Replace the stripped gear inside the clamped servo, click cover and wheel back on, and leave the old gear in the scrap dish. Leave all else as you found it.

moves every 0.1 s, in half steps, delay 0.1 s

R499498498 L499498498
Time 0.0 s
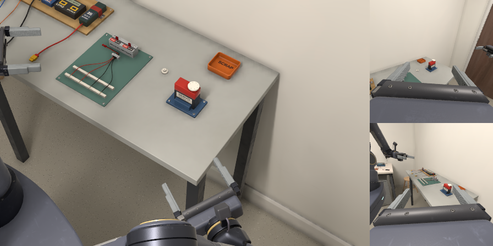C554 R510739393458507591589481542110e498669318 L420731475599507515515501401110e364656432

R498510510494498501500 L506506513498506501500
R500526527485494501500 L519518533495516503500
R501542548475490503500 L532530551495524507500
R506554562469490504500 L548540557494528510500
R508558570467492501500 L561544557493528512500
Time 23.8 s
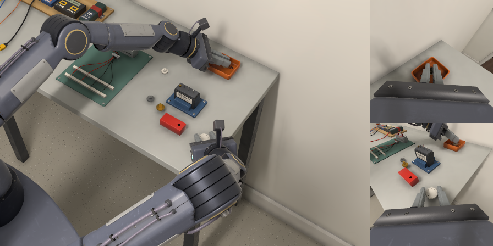C554 R521790453482555581598500521030e515695359 L542788519583555513515500401007e436719472

L498502496
hold
hold
L497502499500500500513
hold
hold
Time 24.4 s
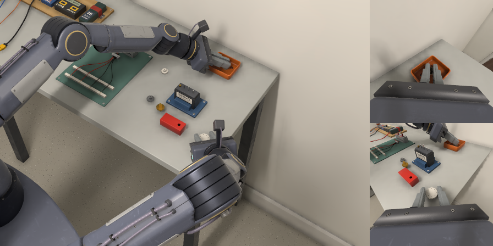C554 R521789452482555581598500521030e515695359 L542789519583555513516500401016e436719472

hold
L499494498
L499476498
L494460496500500500522
L472454494501506502500
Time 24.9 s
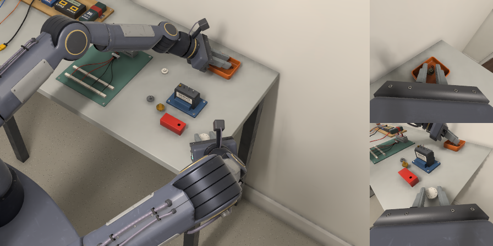C554 R521789452482555581598500521030e515695359 L541784519583555513515500401041e436716471

L447460492500512504500
L416476492498514505500
L396494488498514505500
L388500486500516504500
L386500485501516506500
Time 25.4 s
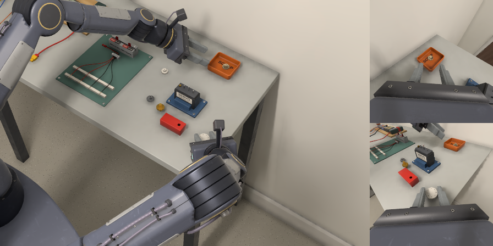C554 R521789453482555581598500521030e515695359 L516780516581559502502500400042e418701477

L387500487499516507500
L392502488499516507500
L421516490500514504500
L456526493500510504500
L479520494499506503500
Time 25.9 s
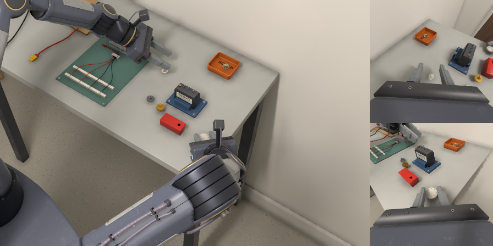C554 R521790453482555581598500521030e515695359 L496784514578563493491500400042e404696480

hold
hold
hold
L502516499501500502480
L504534500
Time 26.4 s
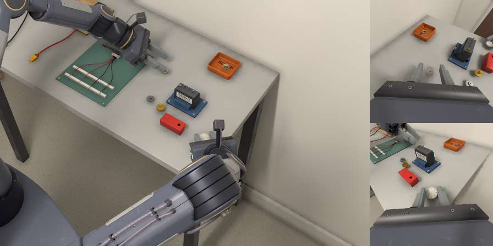C554 R521789453482555581598500521030e515695359 L495785514577563492490500401042e404697481

L504530498
L499514498
hold
hold
hold
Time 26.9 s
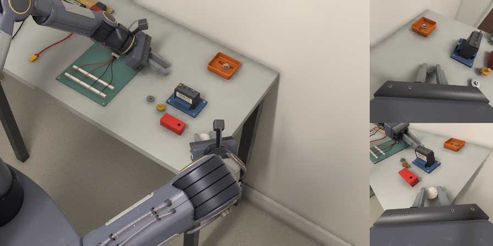C554 R521789453482555581598500521030e515695359 L496790514577563492490500401022e405700482

L499498498500502500478
hold
hold
hold
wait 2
L499468498500504500500
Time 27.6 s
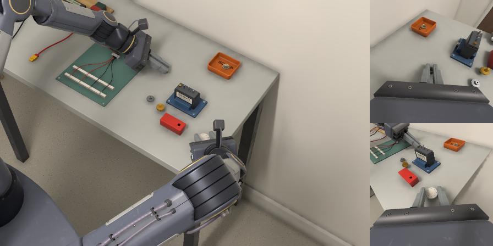C554 R521789453482555581598500521030e515695359 L496790514577563491489500401007e405700482

L500436496500510500500
L505410484500514500500
L513404467500518500500
L527422438500522500500
L542450413500522500500
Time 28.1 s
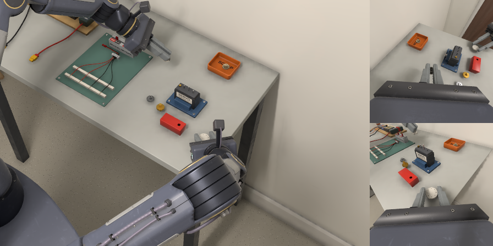C554 R521789453482555581598500521030e515695359 L500768504574563479473500404007e406688475

L549478400500520500500
L547494401500518500500
L535514425500516500500
L516528456499512498500
L505522484499506498500
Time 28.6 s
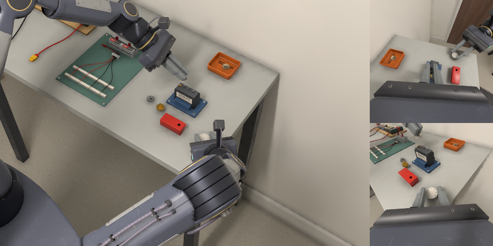C554 R521790452482555581598500521030e515695359 L509770486571563469460500408007e412687471

hold
L499498498
hold
L499500498
L499504498
L499506498
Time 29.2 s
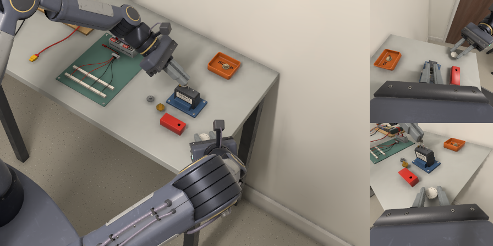C554 R521789453482555581598500521030e515695359 L510771485571563468459500409007e413688472

L497508499
L497510499
L499510498
L499510498
L499508498
